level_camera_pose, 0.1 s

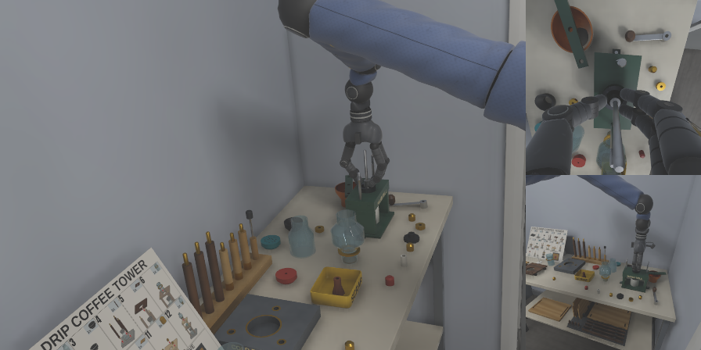R 211 688 1588, 1 100 0, 90 -1 -43, 21, tips 0 -22 177, 15 20 178, -15 21 178. Base. Camera 1620, -5 37 93, 99 13 0
R553672647501600500590499457021t500500500i500500500m500500500 B500500500

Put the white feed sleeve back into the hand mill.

R553666647
